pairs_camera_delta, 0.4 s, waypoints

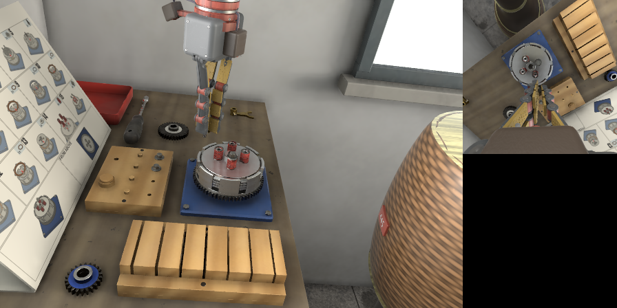R -44 -56 617, -13 83 54, -48 43 -76, 6. Base. Camera 1256, 12 -83 -55

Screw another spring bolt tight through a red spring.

position x=+49 y=+1 z=+23 rotation rx=+0.2 ry=+0.3 rz=-0.4 grip=-6 | base forward=+0 left=+0 turn_left=+0.0
